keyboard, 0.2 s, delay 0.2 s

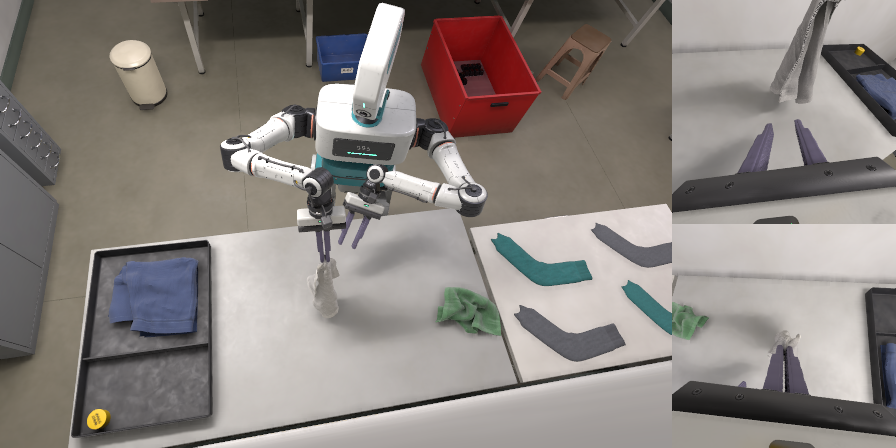R 39 1088 443, 11 90 -42, -99 8 -9, 4. L 124 1253 565, -32 68 -65, -94 -30 15, 40. Base. Camera 1429, 6 89 45, 100 -7 0

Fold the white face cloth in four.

R> x4 L> d1 f2 s4 i5 q3 j5
